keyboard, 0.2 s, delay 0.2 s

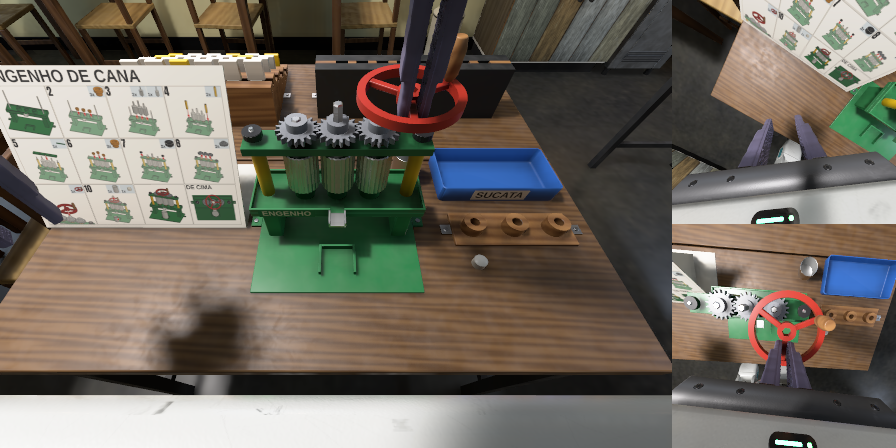R 88 191 297, 1 100 -1, 100 -1 -7, 10. L -365 276 195, 0 100 0, 77 0 64, 41. Base. Head 0 55. Camera 509, 0 82 57, 100 0 0

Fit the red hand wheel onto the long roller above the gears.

R> a34 f7 w12 e10 x10
